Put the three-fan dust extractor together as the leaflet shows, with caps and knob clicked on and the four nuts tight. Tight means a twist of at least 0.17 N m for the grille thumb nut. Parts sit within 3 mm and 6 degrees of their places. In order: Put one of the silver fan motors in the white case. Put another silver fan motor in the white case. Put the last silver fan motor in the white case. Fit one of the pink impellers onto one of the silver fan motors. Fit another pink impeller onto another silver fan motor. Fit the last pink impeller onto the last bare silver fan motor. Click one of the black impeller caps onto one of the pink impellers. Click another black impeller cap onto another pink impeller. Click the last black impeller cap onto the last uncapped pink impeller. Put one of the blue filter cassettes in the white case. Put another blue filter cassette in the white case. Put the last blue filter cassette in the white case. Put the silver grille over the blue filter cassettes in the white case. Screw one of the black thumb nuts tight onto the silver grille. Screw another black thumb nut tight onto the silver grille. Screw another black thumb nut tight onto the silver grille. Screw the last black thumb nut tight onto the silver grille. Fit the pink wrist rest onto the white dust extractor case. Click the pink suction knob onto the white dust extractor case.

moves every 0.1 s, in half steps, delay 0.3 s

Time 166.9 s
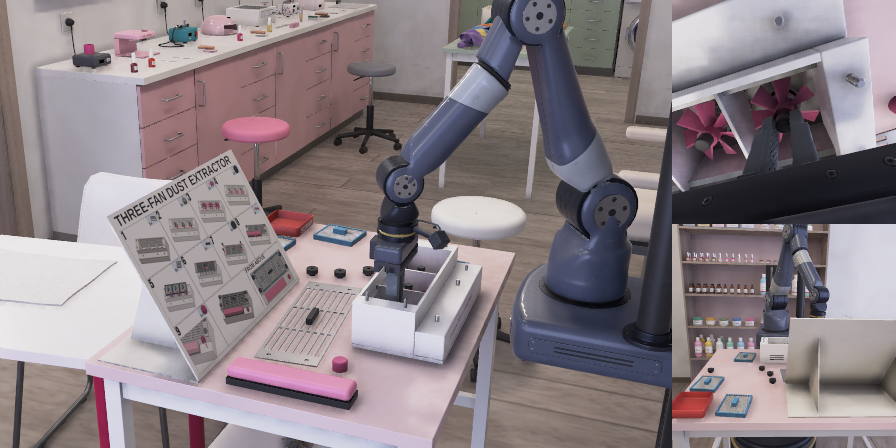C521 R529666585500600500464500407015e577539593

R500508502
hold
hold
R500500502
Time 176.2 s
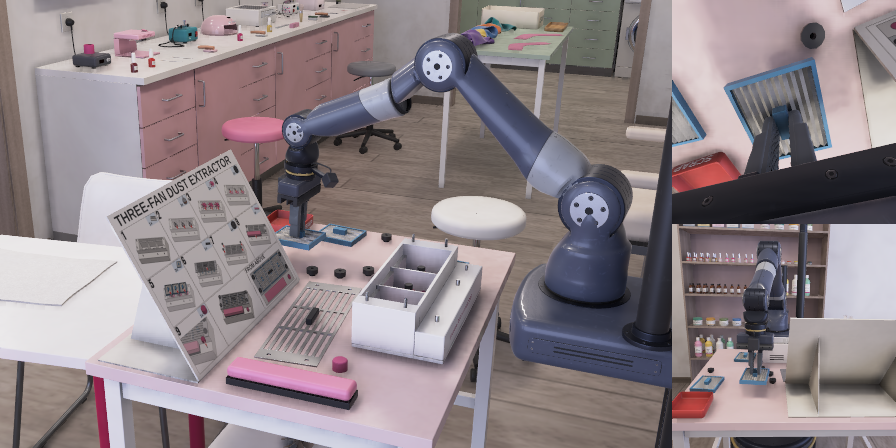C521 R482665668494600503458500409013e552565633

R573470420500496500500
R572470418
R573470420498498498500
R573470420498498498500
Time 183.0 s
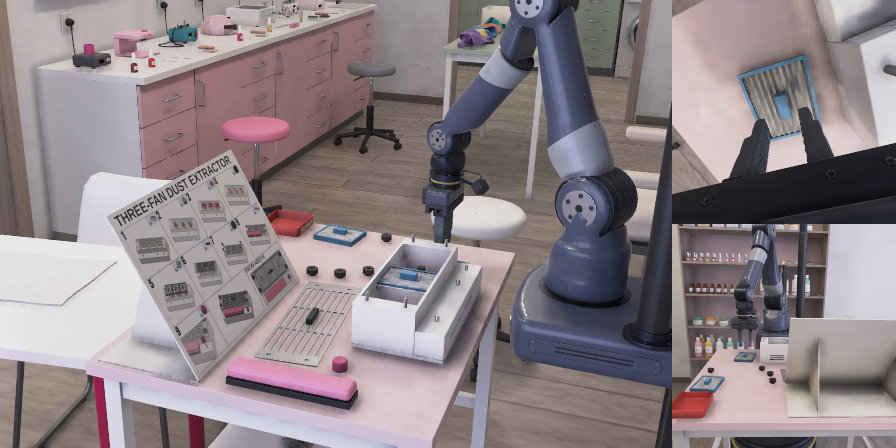C521 R559667659500600499456499410032e591537627

R500516498
R500530498
R500538500
R502538500
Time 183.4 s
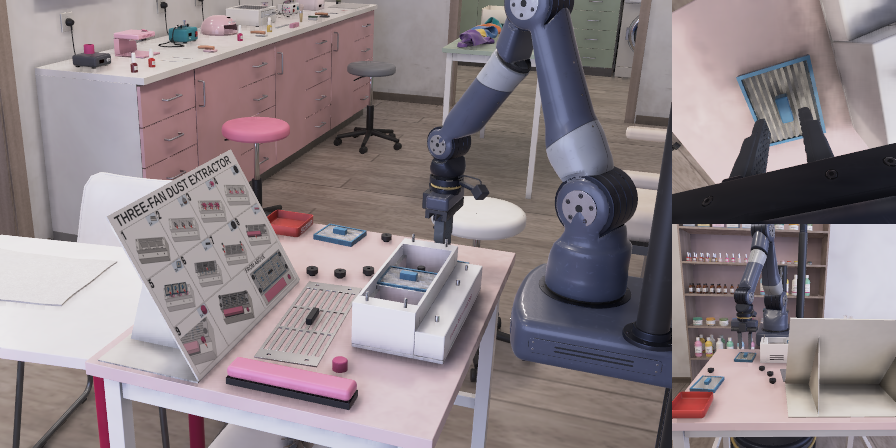C521 R559669659500600500456500410032e589538629

R502524500
hold
hold
R500498500500500500475
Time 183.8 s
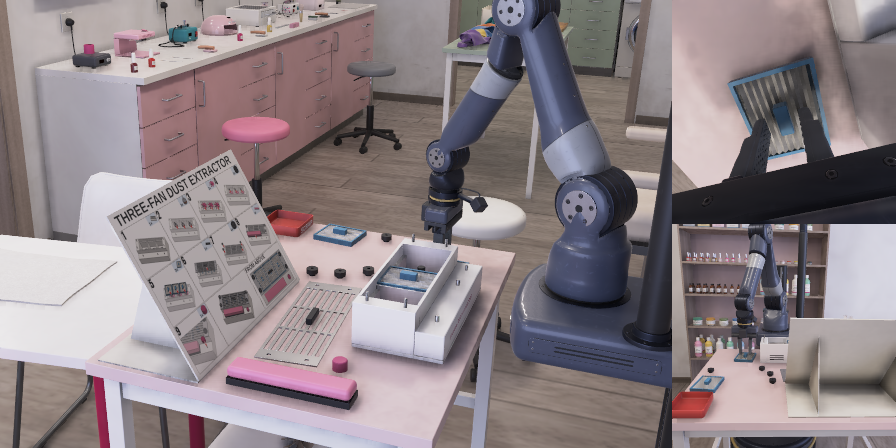C521 R559676659500600500456500410032e585541633

hold
hold
hold
hold
hold
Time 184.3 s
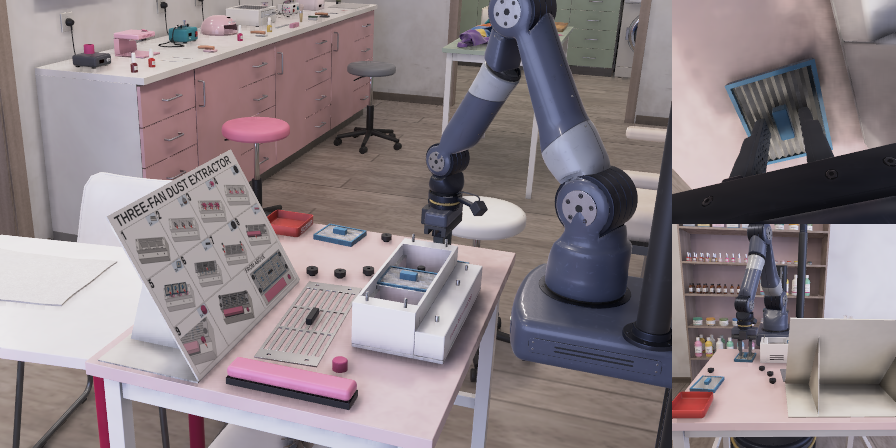C521 R559677659500600500456500410032e584542633

hold
hold
hold
hold
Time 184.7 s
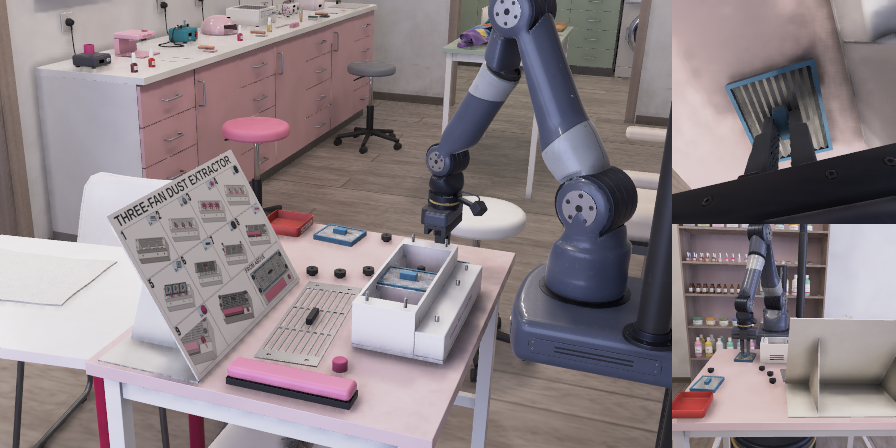C521 R559677659500600500456500410013e584542633

R502482500
R502458498
R499432496
R497420494
R499444496
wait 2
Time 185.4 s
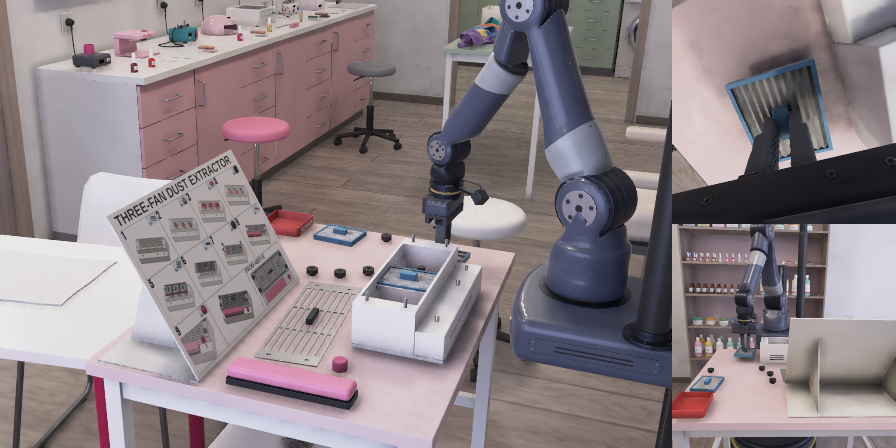C521 R559666658500600500456500410013e593536625

hold
R496460488500498500500
R490422475500496500500
R484416460502496500500
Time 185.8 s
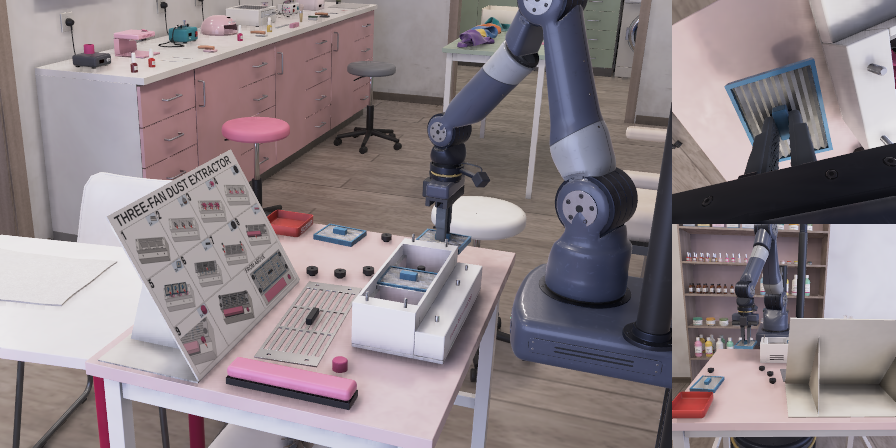C521 R559662658500600500456500410013e594535623

R478430451500496500500
R472446437498494500500
R469464430498494500500
R466482420500494500500
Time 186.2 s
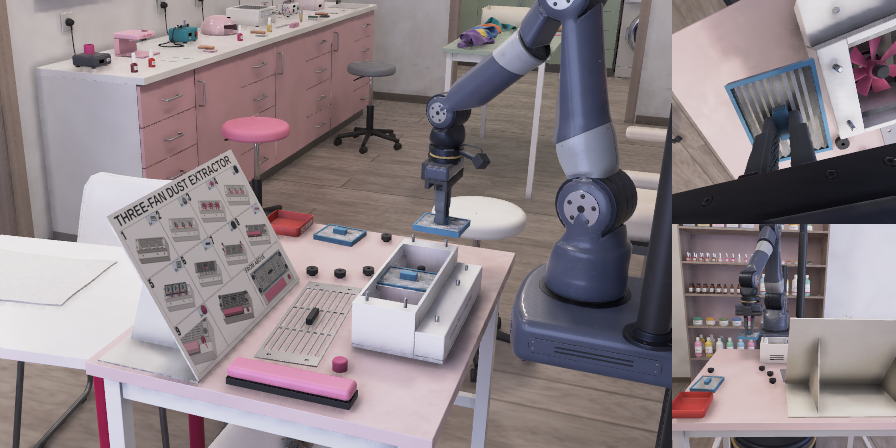C521 R556649653500600501458501409013e602531614

R463498419500494500500
R469522432498494500500
R478542451
R488552472498498500500
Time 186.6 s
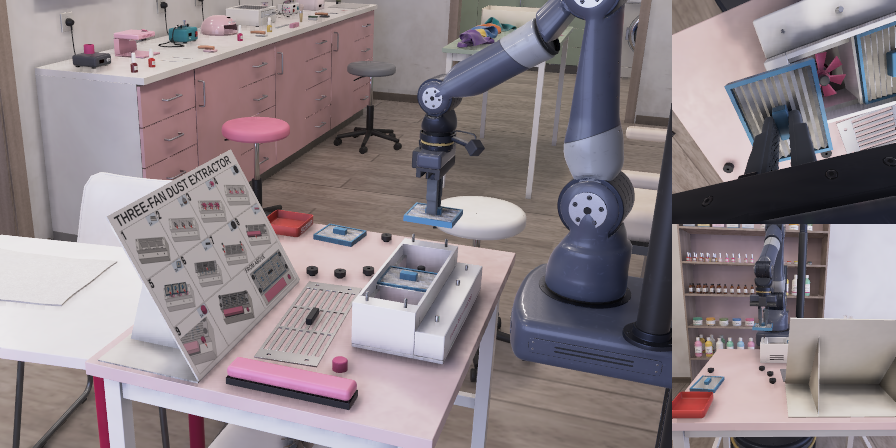C521 R550640638500600501462501407013e608529606

R494548489
R499530496
hold
hold
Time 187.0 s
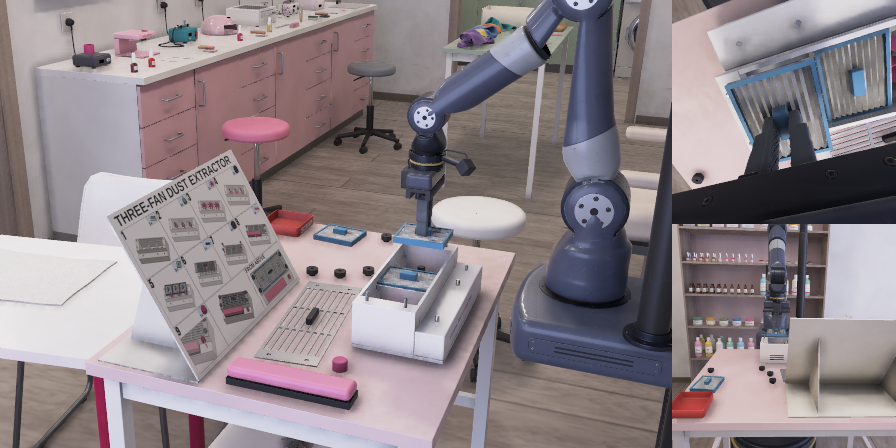C521 R544648626500600500465500406013e602530606

hold
R502506502
R502512502
R500512502
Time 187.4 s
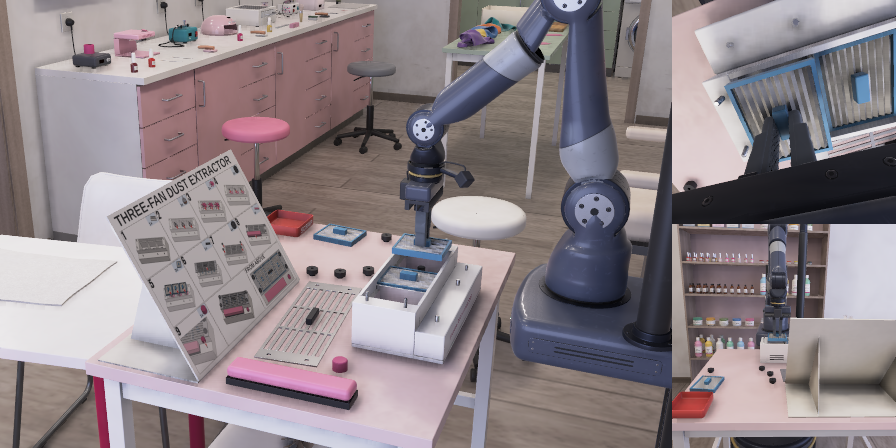C521 R544652626500600500465500406013e599531607

R500508502
R502508500
R502508500
R500510500
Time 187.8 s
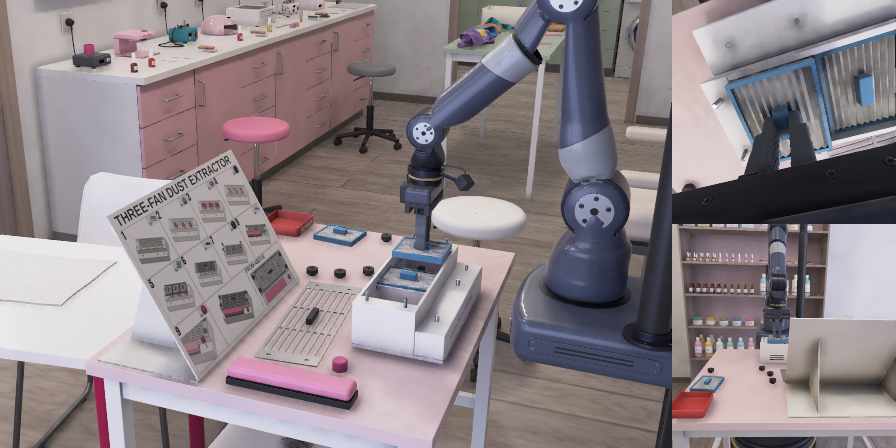C521 R544654626500600500465500406013e597531608

R500508502
R502504502
hold
hold
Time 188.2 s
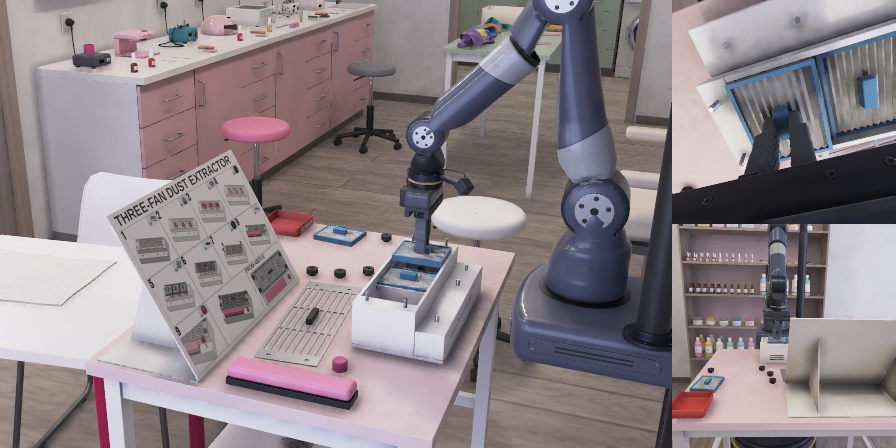C521 R544656626500600500465500406013e595532608

R500500500
hold
R500508500
R502516500
R502520500
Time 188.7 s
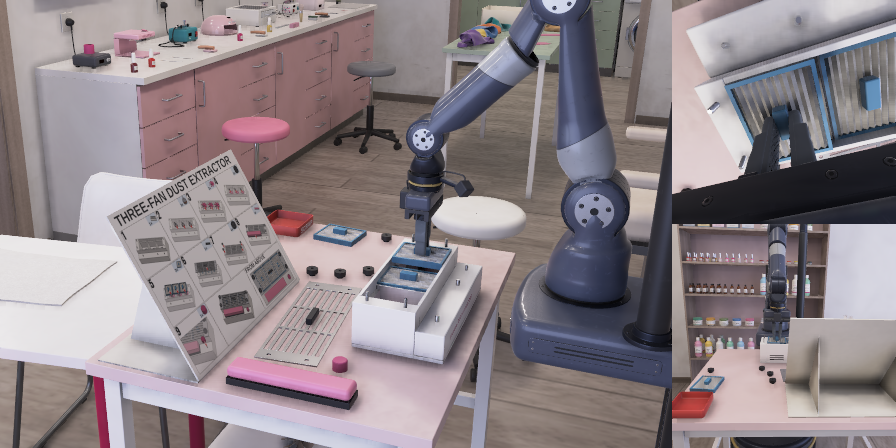C521 R544657626500600500465500406013e595532609

R500518500
R500510502
hold
hold
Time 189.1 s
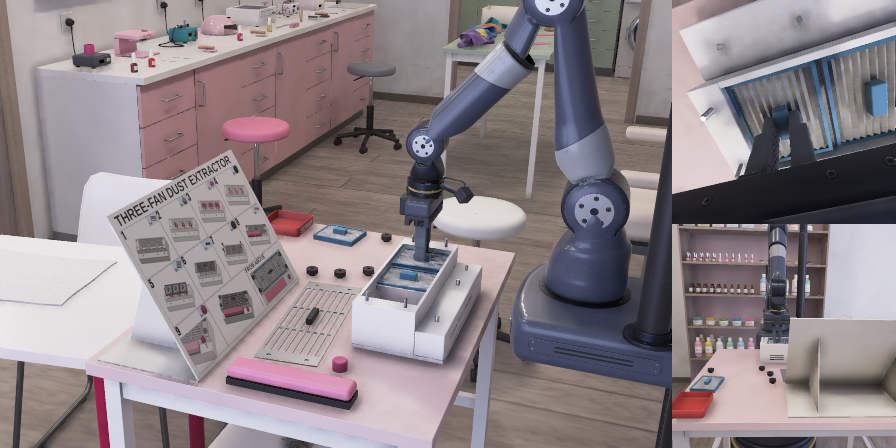C521 R544661626500600500465500406013e591533610

hold
R500502500500500500514
R500502500500500500513
hold
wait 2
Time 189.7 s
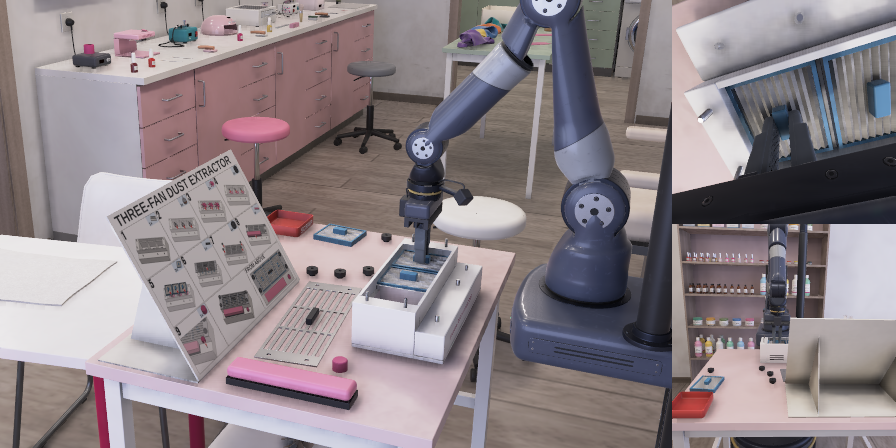C521 R544661626500600500465500406016e591533610

hold
R500482502
R499462506
R491450522
R480452541
R468464566500502500500
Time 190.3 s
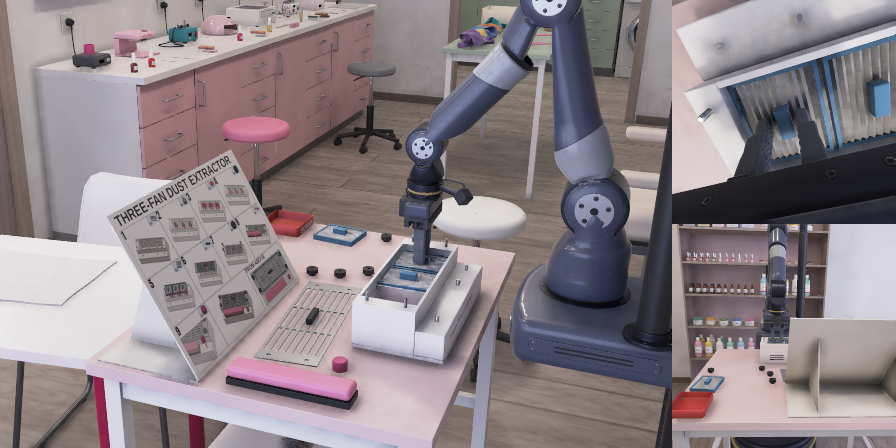C521 R544658626500600500465500406026e594532609

R460484583500504500506
R455502590
R453512592500504500500
R455518590
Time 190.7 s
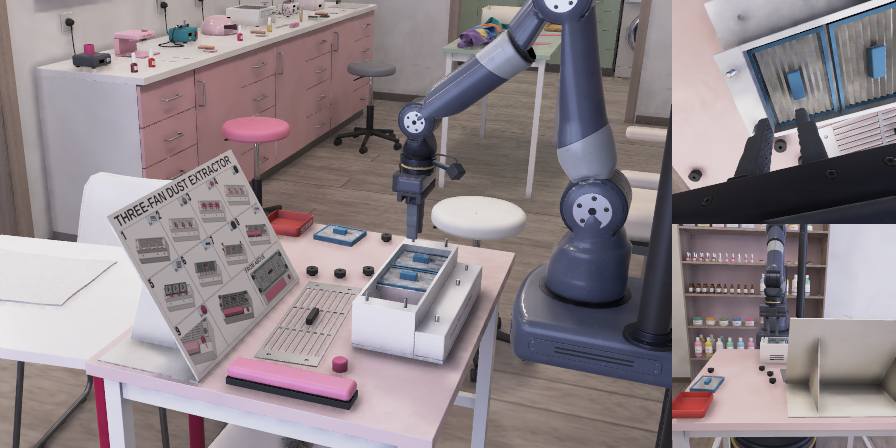C521 R540650635500600500465500406026e596532610

R455522590502504500500
R455524590502506502500
R457524588
R457524588500504500500
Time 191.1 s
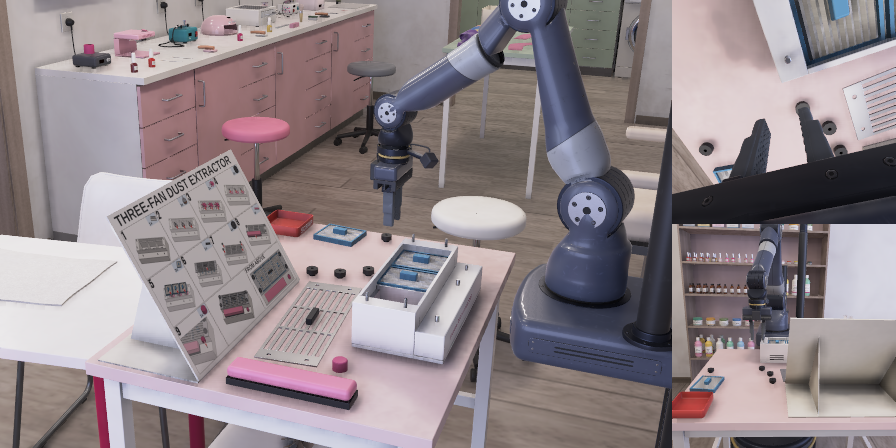C521 R529652657500600499462500408032e581540624

R455524588500504500500
R457524590502504502500
R457526590502504502500
R457526588502504500500
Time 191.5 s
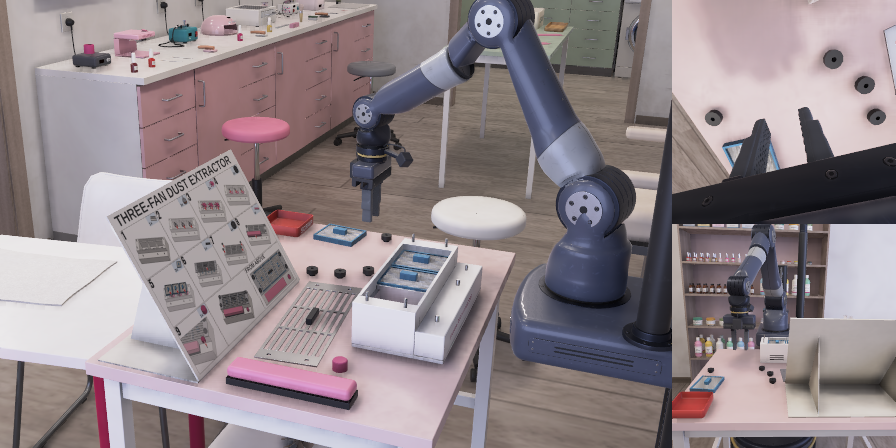C521 R519658677500600499459499409032e571550637

R458528583502504500500
R469530563
R480528541500502502500
R491516520
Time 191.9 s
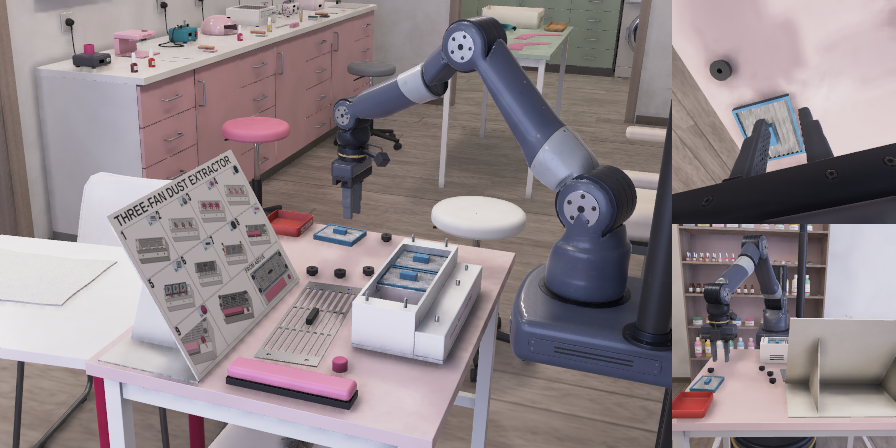C521 R509664696501600500456500410032e563565649

hold
hold
hold
hold
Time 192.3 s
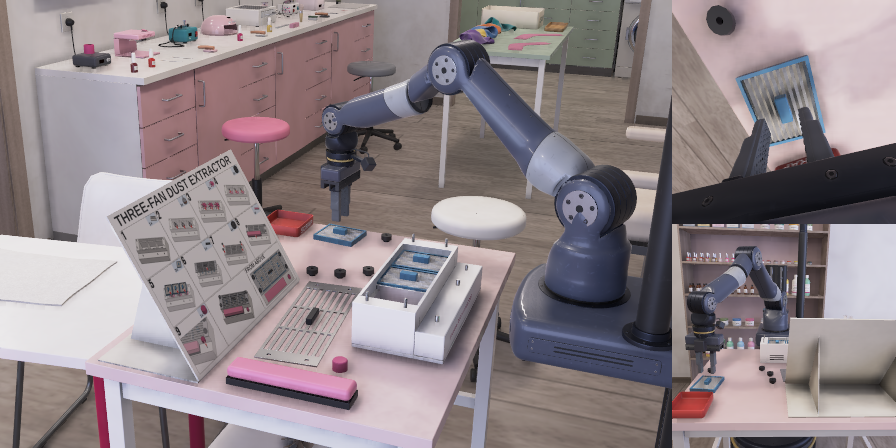C521 R505669704500600500455500411032e561571653

hold
R502498498
hold
hold
R502498498
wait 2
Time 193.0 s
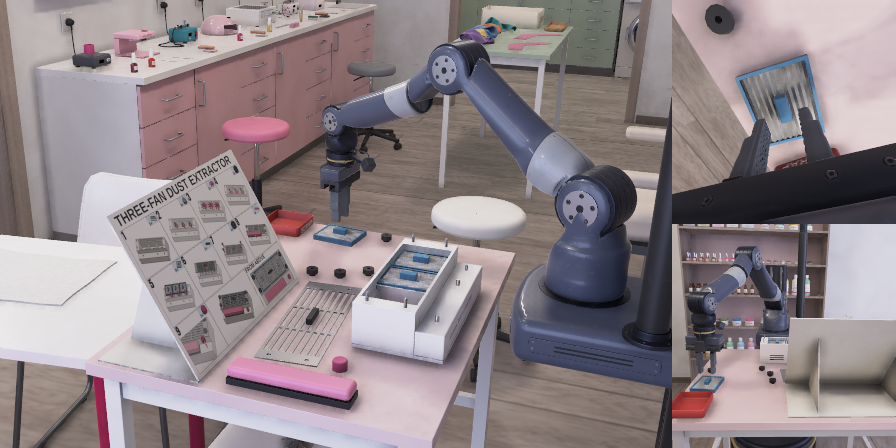C521 R505669704500600500455500411032e561571652

R502512500500498500500
R502528500
R502538500
R502536500
R504524499
R502506500
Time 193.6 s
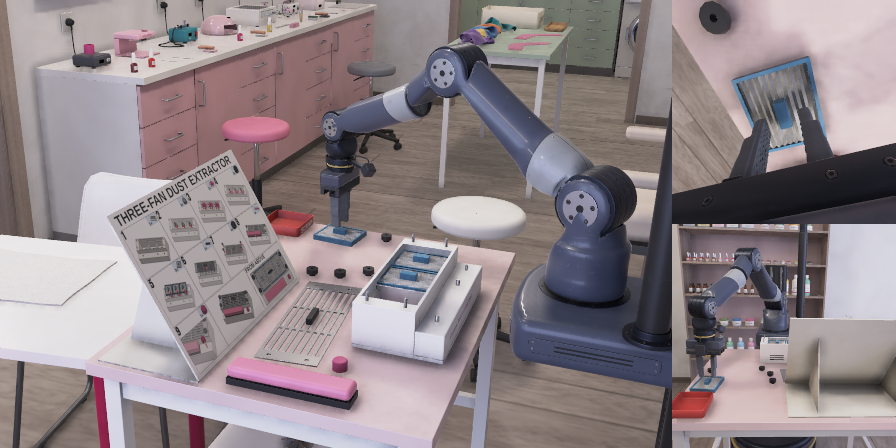C521 R505674704500600500456500410032e560574653

hold
hold
R502498498500500500475
hold
hold
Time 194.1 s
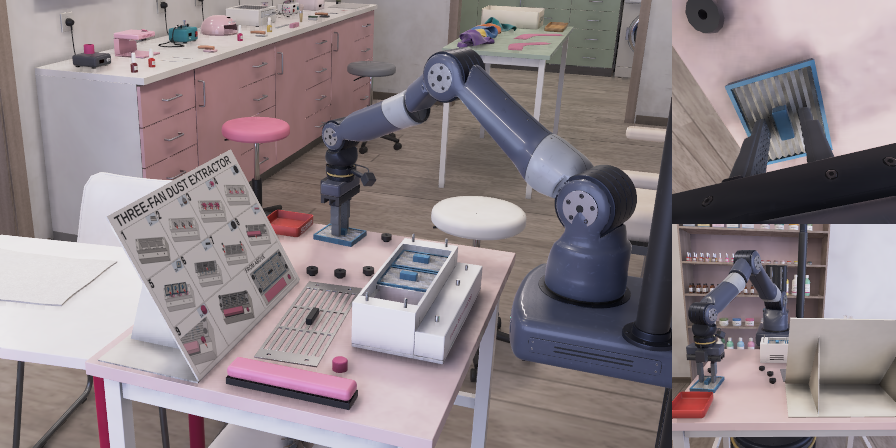C521 R505677704500600500456500410032e559575654

hold
hold
hold
hold
